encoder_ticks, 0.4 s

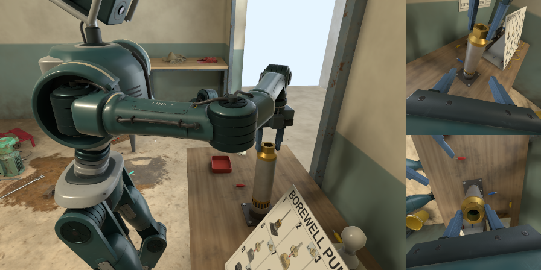R joints 90 21 -86 83 -90 94 146, 506 -69 263, 0 0 -100, 100 10 0, 49. L joints 16 22 -24 125 -133 72 -14, 436 33 223, 45 -71 -55, -84 -54 0, 75. Torso joints 452. Base. Camera 268 -746 633, 6 90 -44, 100 -6 1
3072,2290,1074,2990,1019,3121,3710,49,2226,2293,1772,3471,540,2864,1888,75,452,0,0,2048

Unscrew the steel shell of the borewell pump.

3072,2290,1074,2990,1019,3121,3710,0,2226,2293,1772,3471,540,2864,1888,75,452,0,0,2048
